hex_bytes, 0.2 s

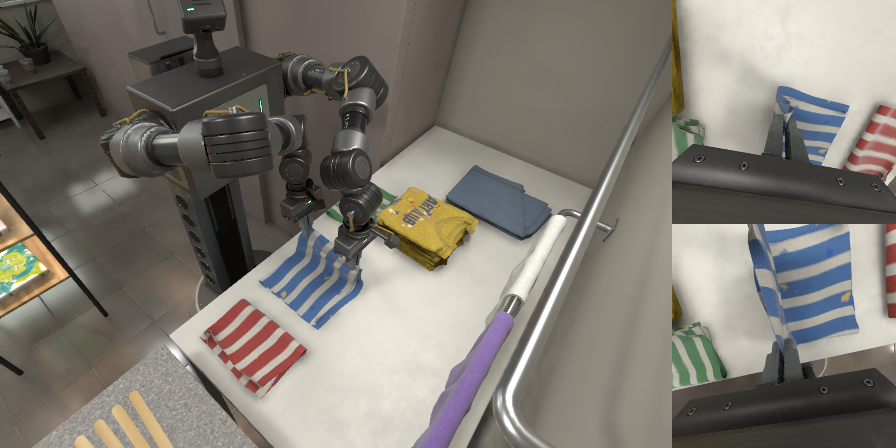R -50 711 662, 11 99 -11, -66 0 -75, 4. L 72 713 555, 0 100 0, -66 0 -75, 6. Base. Camera 1649, 3 72 70, 100 -4 0

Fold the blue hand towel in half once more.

8047F2802800800800F067FF7EC7FB800800800F548008007F6
